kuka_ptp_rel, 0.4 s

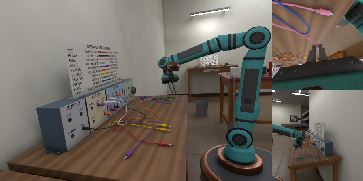R joints -4 -11 117 27 99 -131, 438 130 85, -42 42 -80, -72 -70 1, 11. Camera 3 1161 310, 58 -80 -18, -81 -57 -9

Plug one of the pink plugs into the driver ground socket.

PTP_REL {A1 -6.39, A2 -8.21, A3 3.13, A4 10.64, A5 -22.03, A6 37.53}
GRIP(5.3)
